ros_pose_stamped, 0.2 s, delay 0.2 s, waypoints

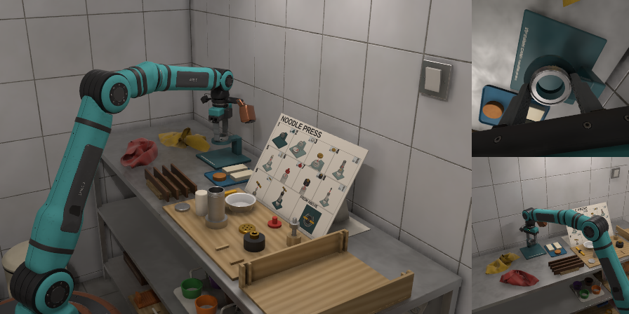R 766 464 108, 1 0 -100, 73 68 0, 57. Camera 171 -1348 767, 32 87 -37, 94 -34 0
pose: {position: {x: 0.7661, y: 0.4639, z: 0.1079}, orientation: {x: 0.398, y: 0.917, z: 0.000, w: 0.003}}
gripper: {position: 0.0574}

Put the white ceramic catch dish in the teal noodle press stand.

pose: {position: {x: 0.7366, y: 0.4582, z: 0.1072}, orientation: {x: 0.393, y: 0.920, z: 0.000, w: 0.002}}
gripper: {position: 0.0473}
